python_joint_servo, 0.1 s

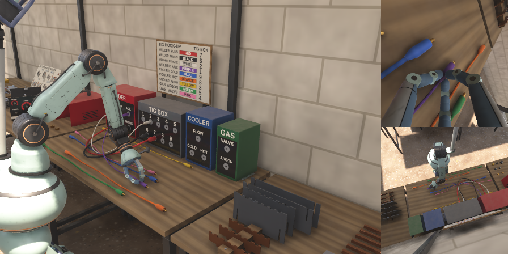R joints 10 35 128 94 -41 45, 334 -235 30, -4 -68 -74, -88 -32 35, 9, tips 0 -13 145, 10 5 144, -11 8 146. Torso joints 276. Base. Camera -529 -1393 782, 68 66 -33, 70 -71 1
arm.servo_j([0.171, 0.613, 2.231, 1.649, -0.719, 0.785])
arm.gripper.move(0.009)
arm.move_thumb(0.000, -0.013, 0.145)
arm.move_index(0.010, 0.005, 0.144)
arm.move_middle(-0.011, 0.008, 0.146)
torso.move(0.276)
base.move(0.000, 0.000, 0.000)

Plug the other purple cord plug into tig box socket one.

arm.servo_j([0.152, 0.539, 2.248, 1.732, -0.731, 0.698])
arm.gripper.move(0.000)
arm.move_thumb(0.000, -0.008, 0.143)
arm.move_index(0.009, 0.006, 0.144)
arm.move_middle(-0.005, 0.003, 0.143)
